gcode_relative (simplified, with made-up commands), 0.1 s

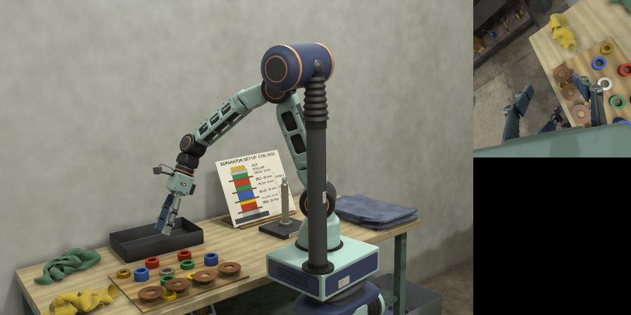R 394 333 1111, 3 48 -88, 93 -34 -16, 94. Base. Camera -942 1148 1674, 74 -63 -22, -66 -75 -5

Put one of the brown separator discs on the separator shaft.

G91 G1 X0.5 Y5.9 Z-16.5 A-1.8 B0.4 C-3.7 S93.9
